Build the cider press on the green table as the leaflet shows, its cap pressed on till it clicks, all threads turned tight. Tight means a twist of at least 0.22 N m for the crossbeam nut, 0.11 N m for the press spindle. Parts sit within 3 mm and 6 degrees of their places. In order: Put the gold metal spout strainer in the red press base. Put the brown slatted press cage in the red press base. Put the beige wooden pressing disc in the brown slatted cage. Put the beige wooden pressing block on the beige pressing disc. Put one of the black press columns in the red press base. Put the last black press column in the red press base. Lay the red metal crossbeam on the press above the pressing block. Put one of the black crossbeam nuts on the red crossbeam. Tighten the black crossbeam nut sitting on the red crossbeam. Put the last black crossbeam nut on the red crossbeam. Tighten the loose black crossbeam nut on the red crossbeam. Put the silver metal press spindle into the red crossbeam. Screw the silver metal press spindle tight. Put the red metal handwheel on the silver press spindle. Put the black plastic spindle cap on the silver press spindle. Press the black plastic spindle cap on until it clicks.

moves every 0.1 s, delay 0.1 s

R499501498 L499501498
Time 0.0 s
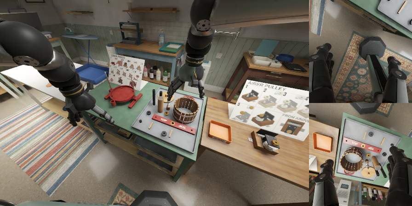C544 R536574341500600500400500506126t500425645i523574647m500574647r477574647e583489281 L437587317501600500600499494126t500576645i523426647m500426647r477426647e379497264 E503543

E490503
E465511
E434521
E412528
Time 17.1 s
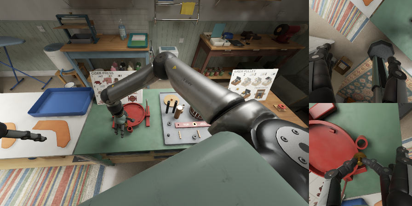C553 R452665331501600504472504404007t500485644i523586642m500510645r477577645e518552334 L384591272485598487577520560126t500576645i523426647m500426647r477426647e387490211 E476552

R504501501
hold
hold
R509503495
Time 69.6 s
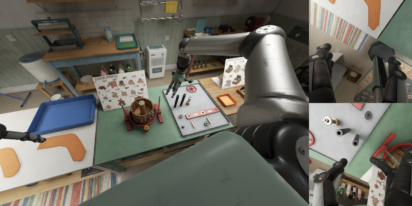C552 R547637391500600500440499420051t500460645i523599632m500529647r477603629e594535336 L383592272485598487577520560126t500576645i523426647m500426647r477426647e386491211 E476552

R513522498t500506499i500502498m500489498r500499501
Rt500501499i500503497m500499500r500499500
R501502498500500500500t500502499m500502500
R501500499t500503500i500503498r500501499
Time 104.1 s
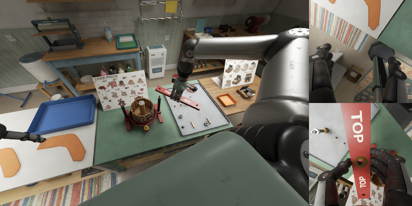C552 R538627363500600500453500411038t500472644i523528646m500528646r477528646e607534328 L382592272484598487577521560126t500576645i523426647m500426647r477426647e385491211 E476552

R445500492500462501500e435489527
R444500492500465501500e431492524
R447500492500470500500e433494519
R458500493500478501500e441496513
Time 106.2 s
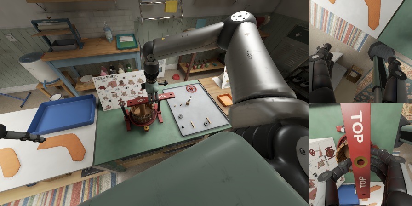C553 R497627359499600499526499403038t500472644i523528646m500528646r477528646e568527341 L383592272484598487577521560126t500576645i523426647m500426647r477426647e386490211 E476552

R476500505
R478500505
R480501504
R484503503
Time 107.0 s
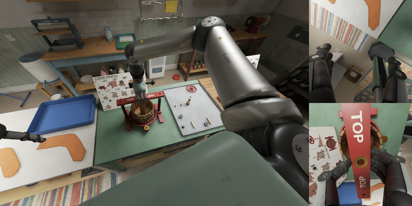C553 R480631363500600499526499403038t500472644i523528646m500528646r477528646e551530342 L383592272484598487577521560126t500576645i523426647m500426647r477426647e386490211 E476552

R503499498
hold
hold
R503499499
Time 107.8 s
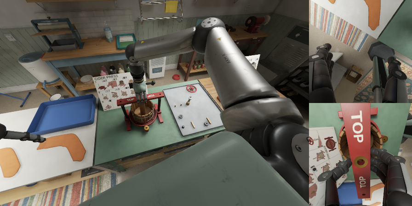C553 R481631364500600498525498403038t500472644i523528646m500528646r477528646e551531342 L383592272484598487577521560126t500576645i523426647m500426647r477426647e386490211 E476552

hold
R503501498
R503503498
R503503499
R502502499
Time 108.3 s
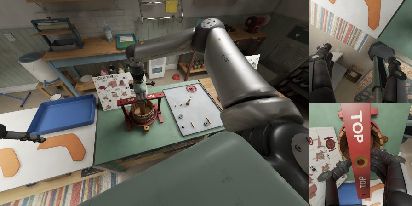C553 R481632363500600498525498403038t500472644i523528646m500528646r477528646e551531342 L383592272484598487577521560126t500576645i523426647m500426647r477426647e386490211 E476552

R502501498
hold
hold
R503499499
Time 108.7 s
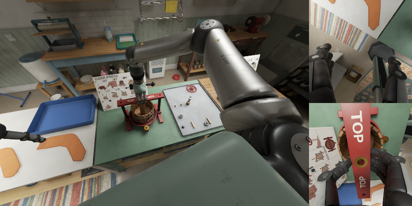C553 R481633363500600498525498403038t500472644i523528646m500528646r477528646e551532342 L383592272484598487577521560126t500576645i523426647m500426647r477426647e386490211 E476552

hold
R503501499
R503504499
R502505499
R501504500
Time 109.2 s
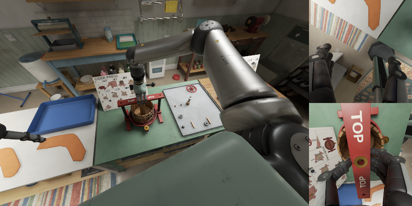C553 R481635364500600498525498403038t500472644i523528646m500528646r477528646e551533342 L383592272484598487577521560126t500576645i523426647m500426647r477426647e386490211 E476552

R502502499
R502501497
R503500497
R505500498
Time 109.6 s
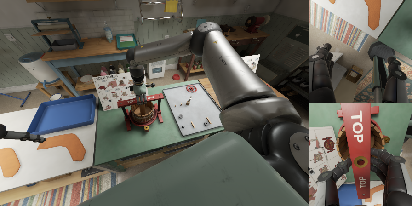C553 R480636363500600498525498403038t500472644i523528646m500528646r477528646e550534342 L383592272484598487577521560126t500576645i523426647m500426647r477426647e386490211 E476552

hold
R504499500
R502500500
hold
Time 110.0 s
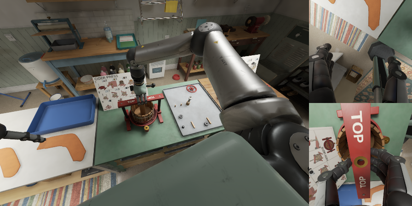C553 R481636364500600498525498403038t500472644i523528646m500528646r477528646e551534342 L383592272484598487577521560126t500576645i523426647m500426647r477426647e386490211 E476552

R502501499
R503501498
hold
hold
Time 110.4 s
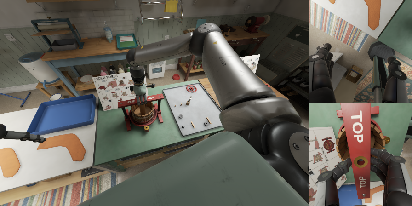C553 R481637364500600498525498403038t500472644i523528646m500528646r477528646e550534342 L383592272484598487577521560126t500576645i523426647m500426647r477426647e386490211 E476552

hold
R503504499
R503511499t500518495i500489498m500490498r500488497
Rt500506498i500496499m500497499r500496499
R503502499t500499500i500501500m500501500r500501500
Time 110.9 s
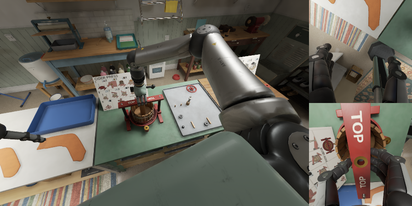C553 R481640364500600498525498403038t500472644i523528646m500528646r477528646e550536343 L383592272484598487577521560126t500576645i523426647m500426647r477426647e386490211 E476552

hold
Ri500501500m500501500r500501500
Rt500500499i500501500m500501500r500501500
Rt500498500i500503500m500503500r500503500
Rt500497500i500503500m500503500r500503500
Rt500497500
hold
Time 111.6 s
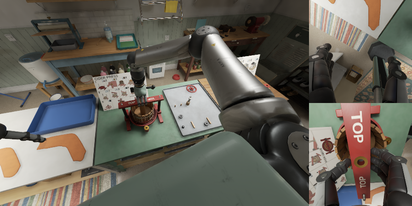C552 R481640364500600498525498403045t500469644i523532646m500532646r477532647e550536343 L383592272484598487577520560126t500576645i523426647m500426647r477426647e386490211 E476552

Rt500497501
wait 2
R502493499t500497500i500503500m500503500r500503500e480498497
R502485498t500497500e481492496
R502483498
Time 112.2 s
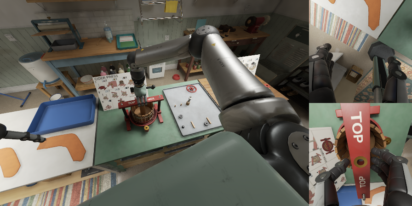C553 R481639364500600498525498403051t500465645i523533646m500533646r477533647e550535343 L383592272484598487577521560126t500576645i523426647m500426647r477426647e386490211 E476552

R503486498
R503491499
hold
hold
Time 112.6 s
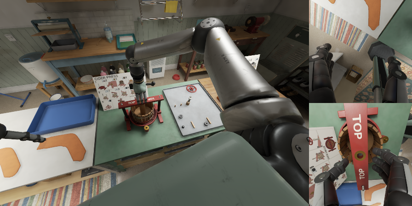C552 R481632364500600498525498403055t500463645i523535646m500536646r477535646e551531342 L383592272484598487577520560126t500576645i523426647m500426647r477426647e386490212 E476552

hold
hold
Rt500498501i500504501m500502501r500504501
Rt500488504i500518502m500511503r500516501
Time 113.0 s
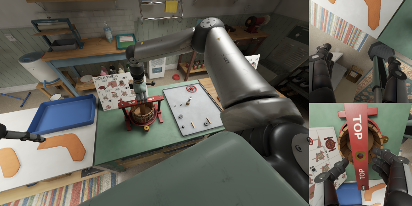C552 R481632364500600498525498403055t500463645i523536646m500536646r477536647e551531342 L383592272484598487577521560126t500576645i523426647m500426647r477426647e386490211 E476552

Rt500478504i500538499m500525503r500545496
Rt500469501i500553488m500532500r500552489
Rt500472497i500547482m500527497r500541487
Ri500524488r500522488
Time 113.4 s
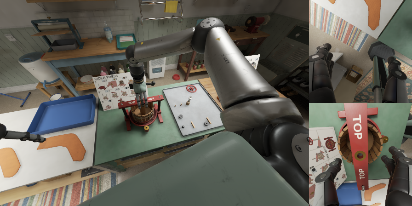C552 R481632364500600498525498403107t500438649i523581643m500564649r477582642e551531342 L383592272484598487577520560126t500576645i523426647m500426647r477426647e386490211 E476552

Rt500489497i500512491r500512492
Rt500495498i500507494r500509493
hold
R510501502500499500500t500503500m500497500r500504497
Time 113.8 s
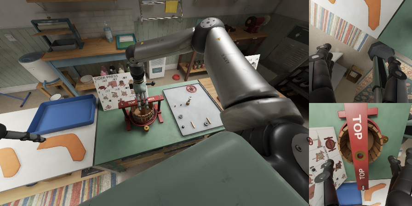C552 R481632364500600498525498403126t500425645i523600631m500574647r477600631e551531342 L383592272484598487577520560126t500576645i523426647m500426647r477426647e386490211 E476552

R523503507500498500500t500506500m500493500
R539505512500496500500t500510500m500490500
R553506515500493500500t500511500m500490500
R560506515500490500500t500509500m500490500
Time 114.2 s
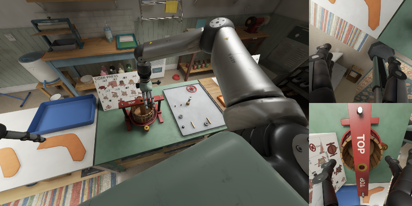C552 R496634369500600498532498405111t500434645i523602629m500563647r477603629e563531342 L383592272485598487577520560126t500576645i523426647m500426647r477426647e387490211 E476552

R563507512501489500500t500508500m500490500e527500498
R562507507501488500500t500506500m500489500e528499496
R562507503500487500500t500506499m500489499e531508495
R558510499500488500500t500506499m500489500e530513494
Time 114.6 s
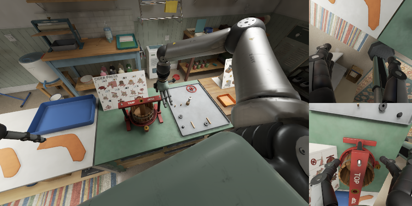C552 R518637372500600499547499412092t500442646i523602629m500552647r477603629e578530340 L383592272484598487577520560126t500576645i523426647m500426647r477426647e386491211 E476552

R551514496500489500500t500507499m500489500
R542522495500489499500t500508500m500489500e514514497
R536533493501490499500t500509500m500488500e508523500
R533543491500489500500t500509500m500495500e507530500
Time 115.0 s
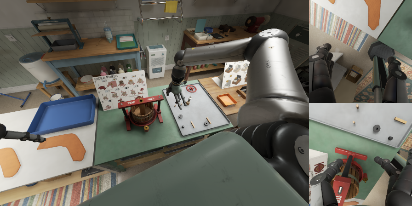C552 R538644371500600499561499421072t500449645i523602629m500539647r477603629e596536335 L383592272484598487577520560126t500576645i523426647m500426647r477426647e385490212 E476552

R533548489500489500500t500509500m500495500e504531500
R535550488501489500500t500509500e505531498
R535549487501490500500t500509500e504527497
R531544488500493500500t500501500m500498500
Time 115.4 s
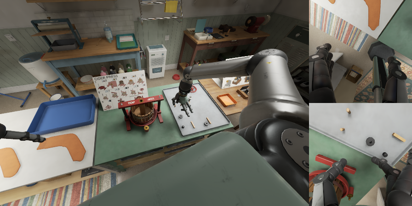C553 R553665366501600500574499432056t500459645i523602629m500533647r477603629e605549330 L383592272485598487577520560126t500576645i523426647m500426647r477426647e386490211 E476552

R524534491501495501500t500507499i500498502m500487498r500499501
R515522494501497501500t500501500i500501500m500499500r500500499
R507509498t500505500m500502500
hold
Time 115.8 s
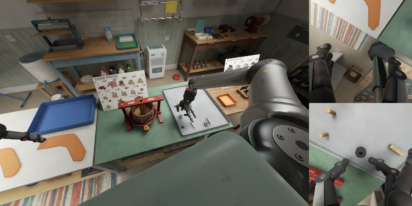C552 R561678363500600500578500437046t500463645i523602629m500527646r477601630e609556327 L382592272484598487577520560126t500576645i523426647m500426647r477426647e385491212 E476552

Rr500502498
Rr500502498
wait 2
R501501499r500502498
hold
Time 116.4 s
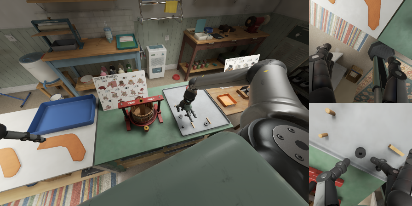C552 R561678363500600500578500437047t500466645i523603629m500531646r477598633e609556327 L383592272484598487577520560126t500576645i523426647m500426647r477426647e385491212 E476552

hold
Rr500502498
hold
R501502500500499500500r500503497
R501511499500495500500r500505496
R502520498500491500500
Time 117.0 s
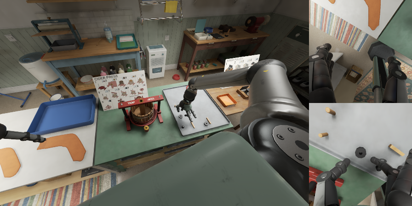C552 R561678363500600500578500438047t500466645i523603629m500531646r477595636e609556328 L383592272484598487577520560126t500576645i523426647m500426647r477426647e385491212 E476552

R502523499500493500500r500504496
R502521500500497500500t500502500m500499500r500505496
R501517500t500503500i500499501m500497500
R501513499t500509498i500496503m500487497r500499500
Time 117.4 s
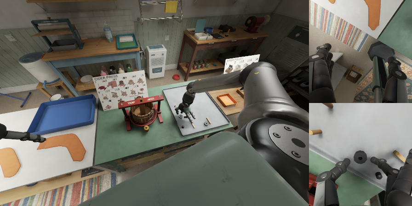C552 R561687363500600500584500445047t500467645i523603629m500531646r477599632e605560330 L383592272484598487577520560126t500576645i523426647m500426647r477426647e386491212 E476552

R502507499t500502500i500499500m500498500r500501499
Ri500501499
hold
Rt500501500m500499501
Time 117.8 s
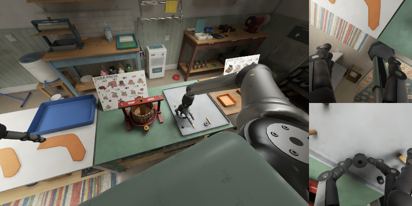C552 R561690363500600500584500445038t500471645i523601630m500526646r477602630e604562330 L383592272484598487577520560126t500576645i523426647m500426647r477426647e385491212 E476552

Rt500505500m500496500
hold
Rt500505500m500495500
Rt500505500m500495500
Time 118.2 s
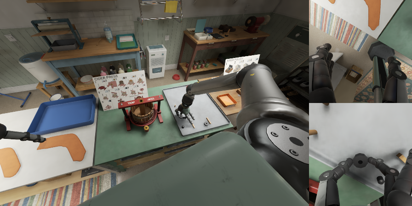C552 R561690363500600500584500445033t500474645i523603629m500525646r477602629e604562330 L383592272485598487577520560126t500576645i523426647m500426647r477426647e385491212 E476552

Rt500503499m500496499
Rt500510497i500495504m500485495r500496504
Rt500516494i500494505m500475490r500494505
Rt500519493i500494505m500472488r500494505
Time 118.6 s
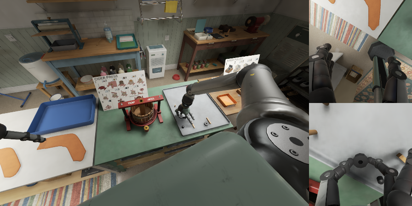C552 R561690363500600500584500445029t500476645i523601631m500523646r477601631e604562330 L383592272484598487577520560126t500576645i523426647m500426647r477426647e386491212 E476552

R501499499t500519493i500494505m500472488r500494505
R501496499t500519493i500494505r500494505
R502491499i500493505r500493505
R502487499i500493504
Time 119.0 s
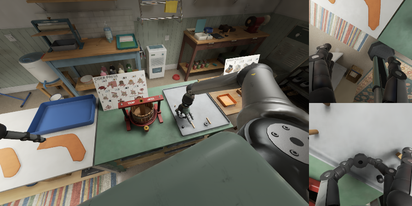C552 R561689363500600500584500445028t500476644i523594637m500522646r477594637e605561330 L383592272484598487577520560126t500576645i523426647m500426647r477426647e386491212 E476552

R502486499i500493504
R502489499i500493504r500496502
R501494500i500493504r500495503
Ri500493503r500495503
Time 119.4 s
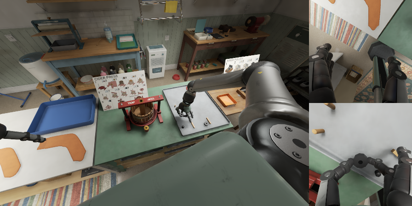C552 R561683363500600500584500445028t500476644i523585642m500522646r477587641e607559329 L383592272484598487577520560126t500576645i523426647m500426647r477426647e385491212 E476552

Ri500495502r500495503
Ri500496502
R501499498
R493490495500497500500
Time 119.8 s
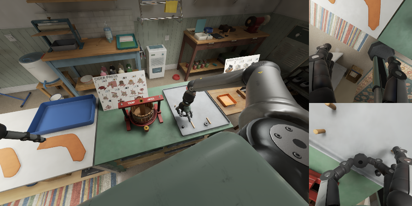C552 R561683363500600500584500445028t500476644i523579645m500522646r477582644e607558328 L383592272485598487577520560126t500576645i523426647m500426647r477426647e386491212 E476552

R484479493500493500500
R473468489500488500500
R465461486500484500500
R462459485500481500500
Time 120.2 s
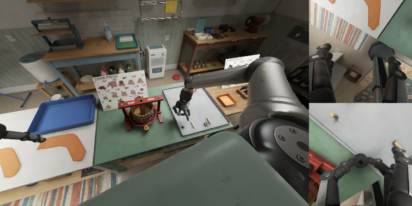C552 R551671359500600500590500457028t500476644i523578645m500522646r477582644e607555329 L382592272484598487577521560126t500576645i523426647m500426647r477426647e385491211 E476552

R462458485500478499500
R461459486500475499500
R460460487499474500500
R457461489499473500500e451476521
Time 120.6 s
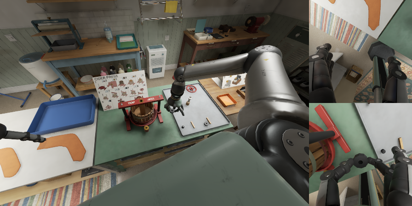C552 R533653353500600501600500490028t500477644i523578645m500522646r477582644e601547333 L383592272484598487577521560126t500576645i523426647m500426647r477426647e386491212 E476552

R456462490499472499500
R455464491500472500500
R456469491500473500500
R454475493500474500500
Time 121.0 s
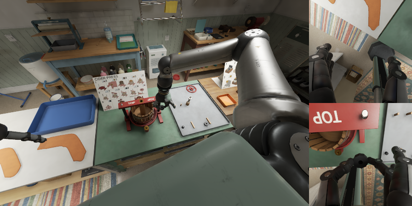C552 R513637349500600501595499533028t500477644i523578645m500522646r477582644e587537339 L383593272484598487577521560126t500576645i523426647m500426647r477426647e386491212 E476552

R451483496499475500500e431479507
R447490498499475500500e426479503
R444494500500475500500e424487499
R442496502501475500500
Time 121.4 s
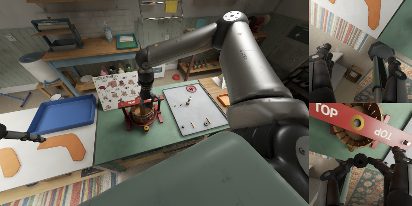C552 R490629348501600500575499566028t500477644i523578645m500522646r477582644e565527341 L383592272484598487577521560126t500576645i523426647m500426647r477426647e386490212 E476552

R443496505501477500500
R445496506500481501500
R448497507500483501500
R459498506500488500500
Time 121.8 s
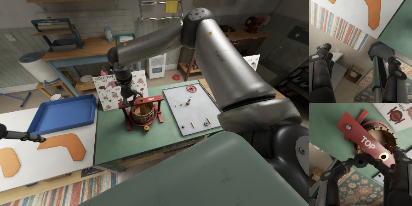C552 R464627351501600501549499587027t500477644i523578645m500522646r477582644e539525339 L383592272484598487577521560126t500576645i523426647m500426647r477426647e387490212 E476552

R471498504500492500500
R487499501
hold
R504501499501500501500
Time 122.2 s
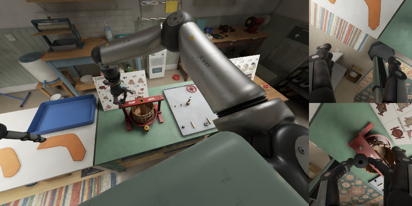C552 R453626353501600501539499592027t500477644i523578645m500522646r477582644e525525334 L383592272484598487577520560126t500576645i523426647m500426647r477426647e387490212 E476552

hold
hold
R497504502
R492506505
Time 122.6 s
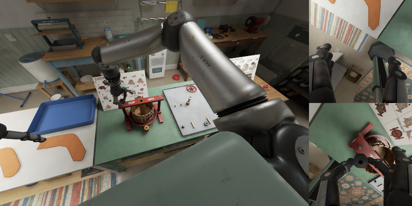C552 R451627353500600502539498592027t500477644i523578645m500522646r477582644e523526334 L383592272484598487577521560126t500576645i523426647m500426647r477426647e386490212 E476552

R493508504
R498508502500501500500
R502509500
R504508499
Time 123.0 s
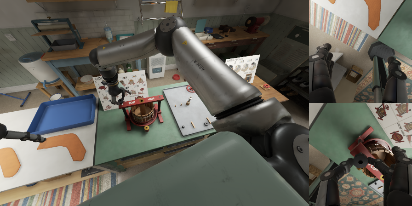C552 R449630355500600501540499592027t500477644i523578645m500522646r477582644e521528332 L383592272485598487577520560126t500576645i523426647m500426647r477426647e387490212 E476552

R505506499
hold
hold
R503501498
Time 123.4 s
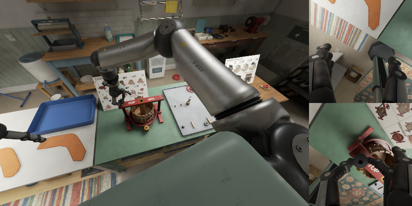C552 R448631355500600501540499592027t500477644i523578645m500522646r477582644e520529333 L383592272484598487577521560126t500576645i523426647m500426647r477426647e386490212 E476552

hold
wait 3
R504502498
R504504498
R504505498
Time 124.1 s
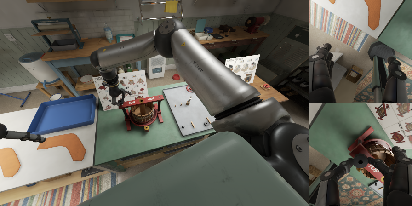C552 R448631355500600501540499592027t500477644i523578645m500522646r477582644e520529333 L383592272484598487577521560126t500576645i523426647m500426647r477426647e386490212 E476552

R504505498
hold
hold
hold
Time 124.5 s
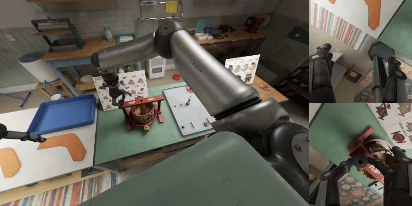C552 R448633355500600501540499592027t500477644i523578645m500522646r477582644e520530333 L383592272484598487577521560126t500576645i523426647m500426647r477426647e387490212 E476552

R504504499t500524490m500464482
R504507499500502500500t500526489m500462480
R504506498500512500500
R504503498500525500500m500462480
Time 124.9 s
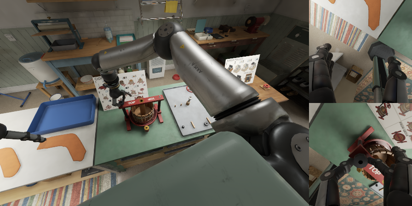C552 R448634355500600501543499590027t500477644i523578645m500522646r477582644e519531333 L383592272484598487577521560126t500576645i523426647m500426647r477426647e386490212 E476552

R505502498500539500500
R505502498499550500500
R505502498499555500500e477517490
R505503498500556499500e476510488
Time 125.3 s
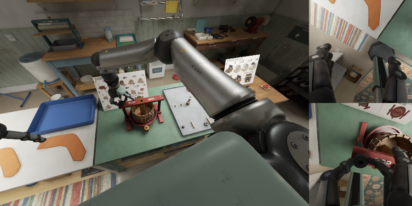C552 R448634355501600500588499547027t500477644i523578645m500522646r477582644e520536334 L383592272484598487577520560126t500576645i523426647m500426647r477426647e387490212 E476552

R505502498500557499500e476510488
R505502498500557500500e478510489
R505503498500556500500e477508488
R506502498500556500500e477508488
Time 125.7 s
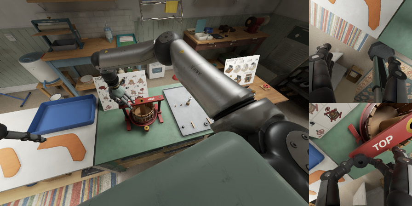C552 R448634355501600500593499464027t500477644i523578645m500522646r477582644e520537334 L383592272484598487577520560126t500576645i523426647m500426647r477426647e387490212 E476552

R506502498500557500500e480510490
R505503498500556500500e480509490
R505503498500556499500e479512490
R505502498499556499500e479512490
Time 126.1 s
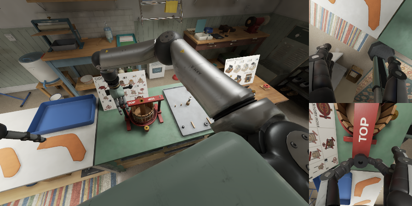C552 R448634355501600499523499403027t500477644i523578645m500522646r477582644e520537334 L383592272484598487577520560126t500576645i523426647m500426647r477426647e387490212 E476552

R505502498499556500500e480509490
R505503498500556500500e480510490
R505502497500556500500e481511491
R505502497500556500500e481509491
